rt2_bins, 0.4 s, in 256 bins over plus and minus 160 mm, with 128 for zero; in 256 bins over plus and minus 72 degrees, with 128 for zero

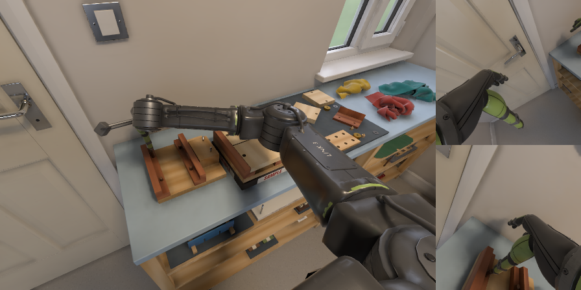R 647 -48 104, 29 0 -96, 96 1 29, 96, tips 15 -12 123, 24 106 124, 6 106 125, -10 40 66, -21 39 59. L 479 331 317, 0 -1 -100, -100 0 0, 96, tips 15 12 123, 21 -106 124, 4 -106 125, -13 -107 122, -28 -104 102. Base. Camera 97 -35 515, 65 -33 -69, -45 -89 0

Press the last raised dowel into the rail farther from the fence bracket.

0 129 128 120 128 128 128 0 128 128 128 128 128 128 128 128 128 128 128 128 128 128 128 128 128 128 128 128 128 0 128 128 128 128 128 128 128 128 128 128 128 128 128 128 128 128 128 128
